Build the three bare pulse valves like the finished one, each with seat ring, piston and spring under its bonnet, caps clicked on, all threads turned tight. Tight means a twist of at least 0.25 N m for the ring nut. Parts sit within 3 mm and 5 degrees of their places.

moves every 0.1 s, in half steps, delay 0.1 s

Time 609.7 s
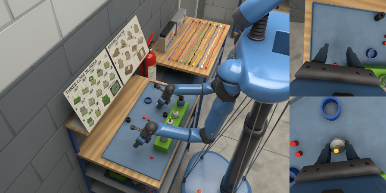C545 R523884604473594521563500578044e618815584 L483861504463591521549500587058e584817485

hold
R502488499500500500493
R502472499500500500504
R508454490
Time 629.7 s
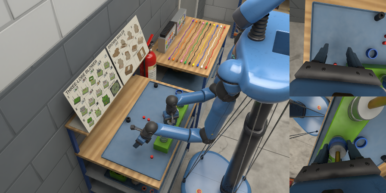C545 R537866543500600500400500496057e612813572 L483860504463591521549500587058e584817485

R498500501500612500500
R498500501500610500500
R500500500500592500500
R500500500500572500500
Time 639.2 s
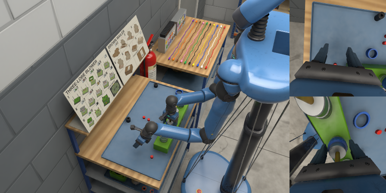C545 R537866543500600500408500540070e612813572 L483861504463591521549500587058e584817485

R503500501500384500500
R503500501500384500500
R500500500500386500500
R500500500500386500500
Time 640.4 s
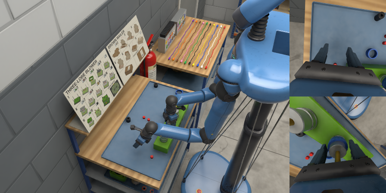C545 R537867544500600500571500429070e612813572 L483861504463591521549500587058e584817485

R500498500500384500500
R500500500500386500500
R502500499501386502500
R502500499501384502500
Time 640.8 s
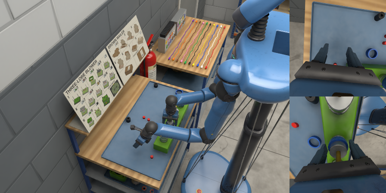C545 R537866543500600500599500510070e612813572 L483861504463591521549500587058e584817485

R500500500500384500500
R500500500500386500500
R500498500500386500500
R500498500500386500500
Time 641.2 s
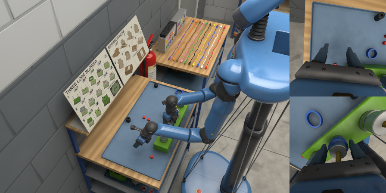C545 R537867543500600500563500577070e612813572 L483861504463591521549500587058e584817485

R500500500500388500500
R501500502500404500500
R500500500500426500500
R500500500500460500500
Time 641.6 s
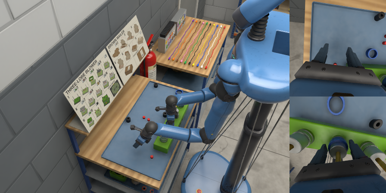C545 R537866544500600500491500600070e611813572 L483861504463591521549500587058e584817485

hold
hold
R500498500500500500477
hold
hold
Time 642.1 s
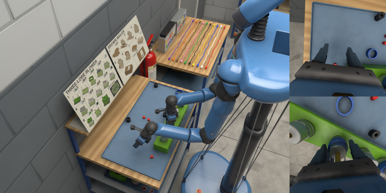C545 R537866543500600500479500598070e611813572 L483861504463591521549500587058e584817485

R502500499
hold
hold
R502500499500508500500
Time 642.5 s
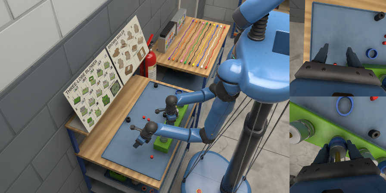C545 R537866544500600500479500598058e611813572 L483861504463591521549500587058e584817485

R502500499500540500500
R502500499500576500500
R502500499500596500500
R502500499500606500500
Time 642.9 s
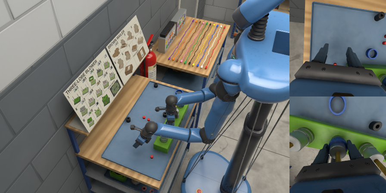C545 R537866544500600500519500598058e611813572 L483861504463591521549500587058e584817485

R502500499500610500500
R501500497500610500500
R501500497500610500500
R501500497500610500500
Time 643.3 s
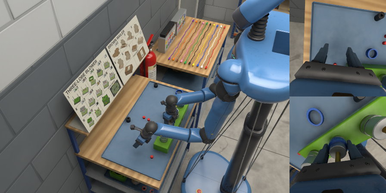C545 R537866544500600500585500552058e612813572 L483860504463591521549500587058e584817485

R501500497500610500500
R499500496500610500500
R499500496500610500500
R498500497500610500500
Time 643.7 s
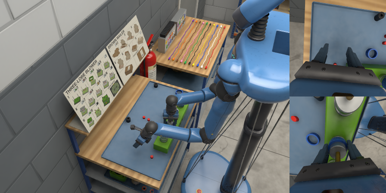C545 R537867544500600500596500471058e612813572 L483860504463591521549500587058e584817485

R498500497500610500500
R498500497500610500500
R498500497498610501500 L499500498
R496500498498612501500
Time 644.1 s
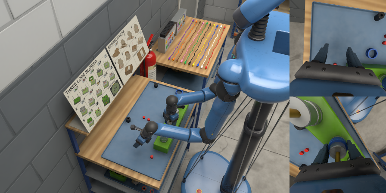C545 R538867544500600500543500410058e612813572 L483860504463591521549500587058e584817485

R496500498498610501500
R496500498498610501500
R496500498498610501500
R497500499500610500500
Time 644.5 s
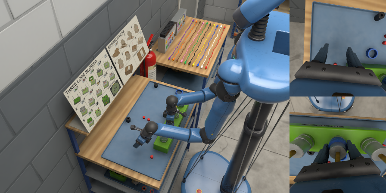C545 R538867543500600500461500408058e612813572 L483860504463591521549500587058e584817485

R496500501500610500500
R496500501500610500500
R498500501501610502500
R498500501500610500500
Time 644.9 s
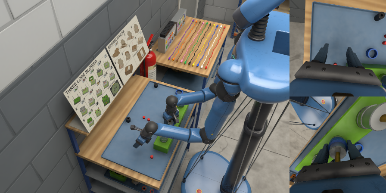C545 R537867543500600500406500467058e612813572 L483860504463591521549500587058e584817485

R498500501500604500500
R498500501500594500500
R498500501500582500500
R499500503500570500500
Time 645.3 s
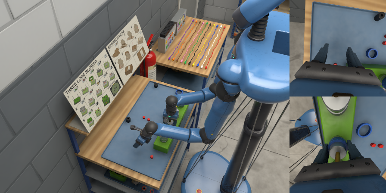C545 R537867543500600500409500542058e611813572 L483860504463591521549500587058e584817485

R501500502500554500500
R501500502500542500500
R501500502500534500500
R501500502500530500500
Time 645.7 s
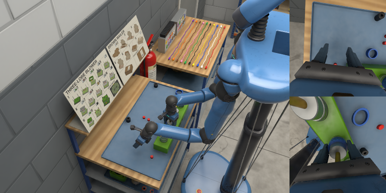C545 R537867543500600500430500572058e612813572 L483861504463591521549500587058e584817485

R500500500500520500500
R500500500500510500500
hold
hold
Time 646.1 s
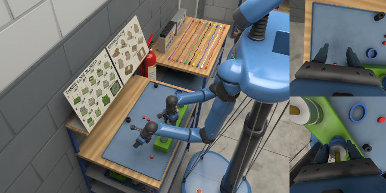C545 R537867544500600500438500578058e612813572 L483860504463591521549500587058e584817485

R500500500500504500518
hold
hold
hold
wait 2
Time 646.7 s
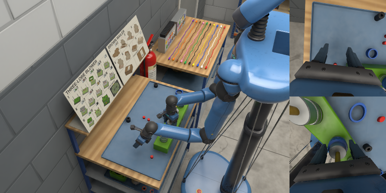C545 R537867544500600500439500579076e612813572 L483860504463591521549500587058e584817485

R500490500
R500472500
R499456503504488502500
R498444508508466504500
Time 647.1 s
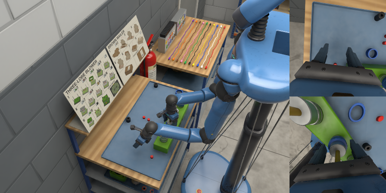C545 R537863544500600500438500579076e611813572 L483860504463591521549500587058e584817485

R498440518511442505500
R497442527517418503500
R498450536523402501500
R496458544523398498500
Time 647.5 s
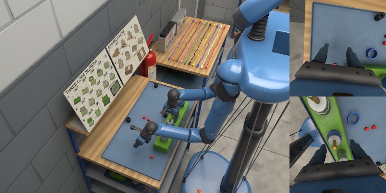C545 R536850548494599509408491537076e612813571 L483860504463591521549500587058e584817485

R497466548523398491500
R498476553525400487500
R497484556525400483500
R496492554524400478500
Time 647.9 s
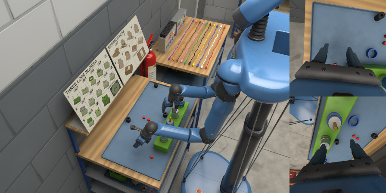C545 R536843561489597521413501451076e613813573 L483860504463591521549500587058e584817485

R496496554523402477500
R498500553521402474500
R499502554521400471500
R500506553520400469500
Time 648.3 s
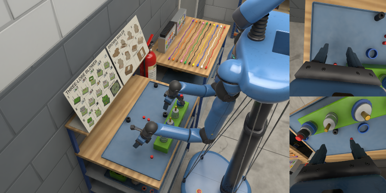C545 R535843572489595527463522410076e614814576 L483860504463591521549500587058e584817485

R502508552518402466500
R502510552517404464500
R503512554514404464500
R506512554513404462500
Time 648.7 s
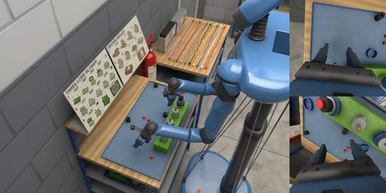C545 R535845584491594532541533415076e615814578 L483860504463591521549500587058e584817485

R510514556510402462500
R514518559509402460500
R516522562508408463500
R521526568507416464500
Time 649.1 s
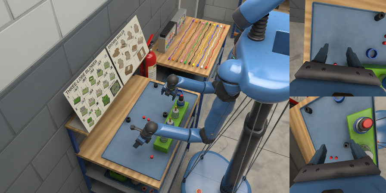C545 R537848597495594533594516470076e617815581 L483860504463591521549500587058e584817485

R530534574504444471500
R538542579501488487500
R544546581501516497500
R549550578500526500500
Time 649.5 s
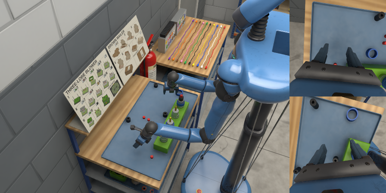C545 R544857614501594534600500498076e622816585 L483861504463591521549500587058e584817485

R553554573501526502500
R555554572503526501500
R551550567502526499500
R543542558500522500500
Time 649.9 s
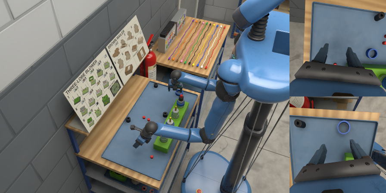C545 R556869630508594533598500478076e627817586 L483860504463591521549500587058e584817485

R535534547501518502500
R527526532500514500500
R519518521500508500500
R509510513503504501500
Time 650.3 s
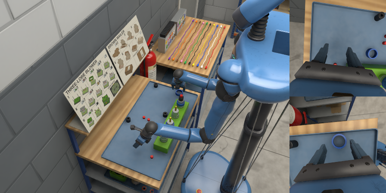C545 R563877640512594531594500465076e628817587 L483860504463591521549500587058e584817485

R505504507502502499500
hold
hold
hold
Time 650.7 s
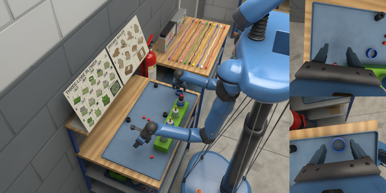C545 R564877641512594532594500465076e628817587 L483860504463591521549500587058e584817485

R499518498
R499534498
R500536500
R500532500
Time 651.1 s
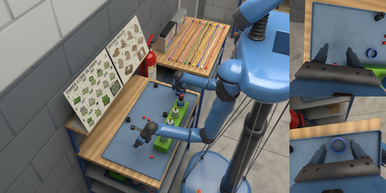C545 R564884641513594532594500465076e627817588 L483860504463591521549500587058e584817485

R500522500
R500512500
hold
hold
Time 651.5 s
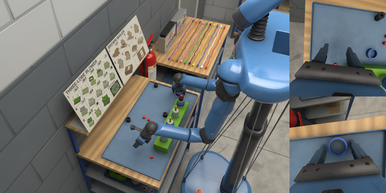C545 R564887641512594532593500465076e627817588 L483860504463591521549500587058e584817485

hold
R500500500500500500476
hold
hold
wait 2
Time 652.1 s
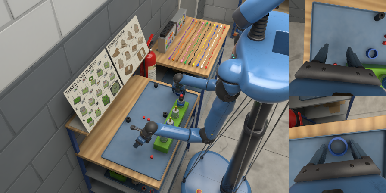C545 R564887641512594532593500465060e627817588 L483860504463591521549500587058e584817485

hold
hold
hold
R499490498500500500494
R498472497
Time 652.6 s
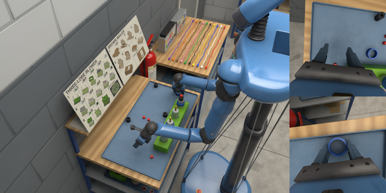C545 R563886641512594532593500465057e627817588 L483860504463591521549500587058e584817485

R492456488500492500500
R480444475500482500500
R467436460500472500500
R456432450500460500500
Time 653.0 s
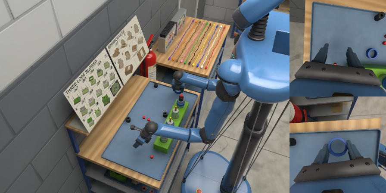C545 R559874636508594534597500477057e629817586 L483860504463591521549500587058e584817485

R451430444500454500500
R451430439500452500500
R453432435500450500500
R458434429500448500500
